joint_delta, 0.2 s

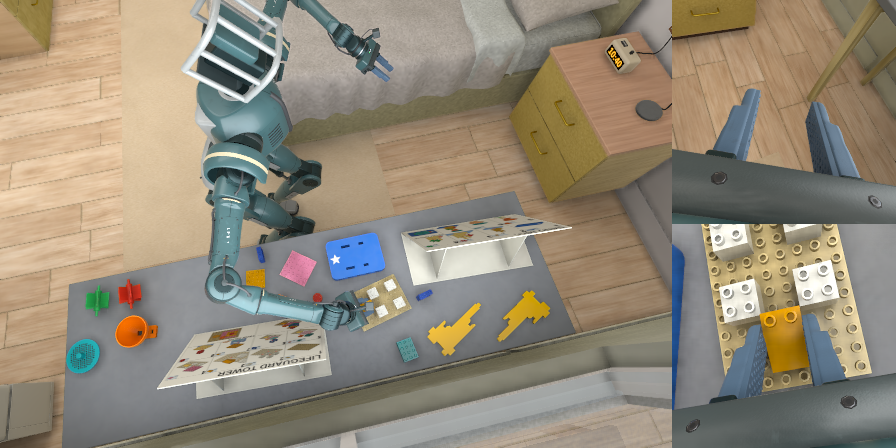R joints 57 88 -79 86 -60 41 -52, 460 -508 35, 51 30 -81, 51 -86 0, 30. L joints 71 92 -78 133 -134 40 51, 463 319 178, 80 -17 -57, -20 -98 1, 39. Torso joints 294. Base. Camera 403 -700 1256, -6 36 -93, 99 11 -2

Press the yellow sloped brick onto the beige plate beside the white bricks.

R500499500498502502496487 B500500500
